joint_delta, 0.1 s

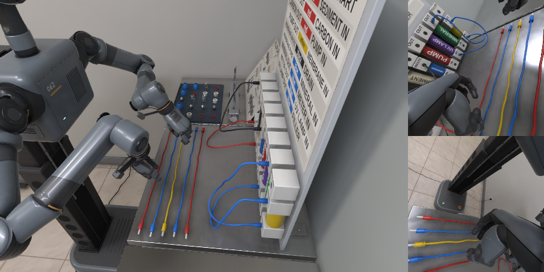R joints 19 58 -19 137 84 -94 -89, 425 -170 158, 47 4 -88, -73 57 -37, 30, tips 17 23 123, 26 70 124, 6 70 124, -15 70 121. L joints 34 48 -59 130 23 -84 41, 470 71 104, 3 26 -97, -85 52 11, 10, tips 17 -28 108, 26 -65 109, 6 -44 75, -13 -40 67. Torso joints 768. Base. Camera 664 -667 791, -10 74 -67, 99 11 -3

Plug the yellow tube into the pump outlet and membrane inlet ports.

R490503509493513498510501t501499500i500500500m500501500r500501500 L459426478458392472649499t500500500i500500500m500500500r500500500 B500500500
